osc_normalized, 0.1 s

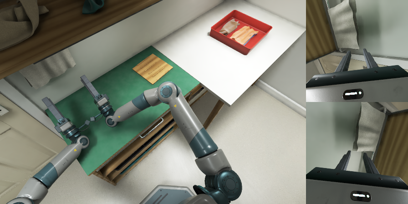R 857 -91 212, 85 1 53, -53 -1 85, 50. L 856 106 211, 85 0 53, 53 0 -85, 50. Base. Camera 201 15 903, 39 -35 -85, -66 -75 0

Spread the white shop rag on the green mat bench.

[0.000, 0.000, 0.000, 0.000, -0.006, 0.002, 0.21, 0.003, 0.002, -0.001, 0.000, 0.000, 0.000, 0.23, 0.000, 0.000, 0.000]
